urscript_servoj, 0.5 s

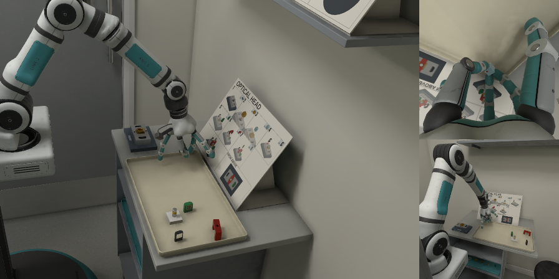R joints 4 23 111 -8 33 -59, 608 -55 912, 22 -10 -97, 47 88 2, 14, tips 0 -15 146, 90 -29 145, 8 12 145, -8 12 146, -95 -31 142. Torso joints 634. Base. Camera 163 -1301 1808, 33 78 -53, 94 -33 10
servoj([0.0651, 0.4036, 1.9369, -0.1471, 0.5732, -1.0315])
rq_move(233)
set_thumb([0.000, -0.015, 0.146])
set_index([0.090, -0.029, 0.145])
set_middle([0.008, 0.012, 0.145])
set_ring([-0.008, 0.012, 0.146])
set_little([-0.095, -0.031, 0.142])
set_torso([0.634])
set_base([0.000, 0.000, 0.0000])

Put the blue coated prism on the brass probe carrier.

servoj([-0.0314, 0.1926, 2.2732, -0.2503, 0.1794, -1.4249])
rq_move(255)
set_thumb([0.000, -0.003, 0.139])
set_index([0.089, -0.029, 0.145])
set_middle([0.004, 0.004, 0.141])
set_ring([-0.004, 0.002, 0.140])
set_little([-0.090, -0.029, 0.145])
